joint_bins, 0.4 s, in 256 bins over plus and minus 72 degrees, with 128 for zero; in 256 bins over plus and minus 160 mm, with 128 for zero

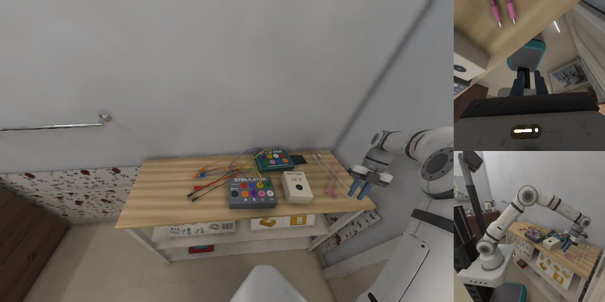R joints -11 38 84 -3 84 -5, 566 85 127, -42 -12 -90, 28 -96 0, 20. Torso joints 407. Base. Head 46 43. Camera -19 209 663, 51 53 -68, 72 -69 0

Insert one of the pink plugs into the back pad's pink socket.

121 157 87 131 155 135 45 128 128 128 128 128 128
